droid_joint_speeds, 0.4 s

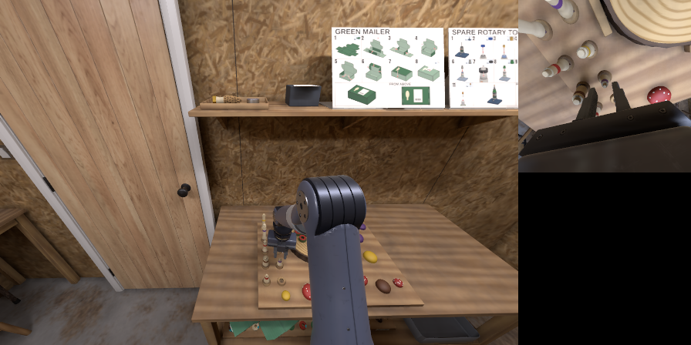R joints -7 40 91 0 49 17, 501 55 92, 0 0 -100, -18 -98 0, 30. Torso joints 508. Base. Camera 32 152 760, 87 -1 -49, -1 -100 0

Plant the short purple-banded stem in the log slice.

[0.00, 0.07, 0.02, 0.00, -0.09, 0.00, 0.73, 0.000, 0.000, 0.000, 0.000]
